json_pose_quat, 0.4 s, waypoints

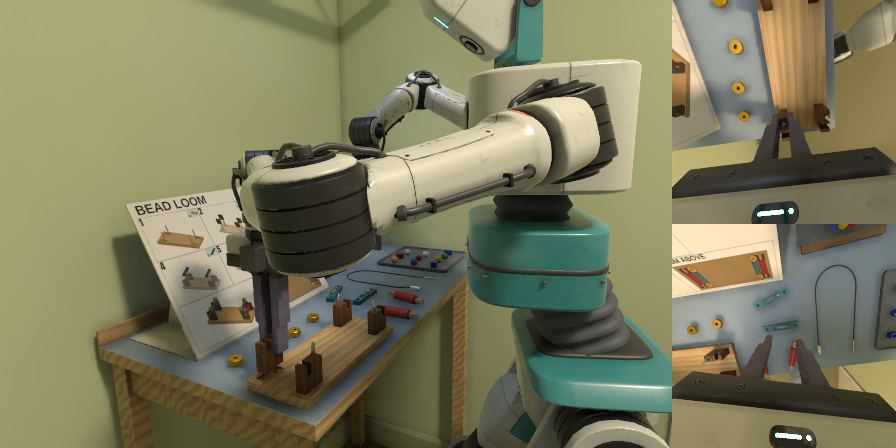R 350 -180 123, 0 0 -100, -55 -84 0, 43. L 426 200 63, 0 1 -100, -96 29 0, 15. Base. Camera 165 774 358, 26 -95 -18, -97 -26 -4
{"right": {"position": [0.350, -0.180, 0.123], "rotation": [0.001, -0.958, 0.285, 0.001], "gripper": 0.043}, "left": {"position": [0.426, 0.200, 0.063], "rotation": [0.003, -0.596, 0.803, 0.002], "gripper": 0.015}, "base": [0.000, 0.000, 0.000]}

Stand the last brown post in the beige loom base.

{"right": {"position": [0.350, -0.180, 0.122]}, "left": {"position": [0.426, 0.200, 0.052], "rotation": [0.003, -0.595, 0.804, 0.000], "gripper": 0.001}}
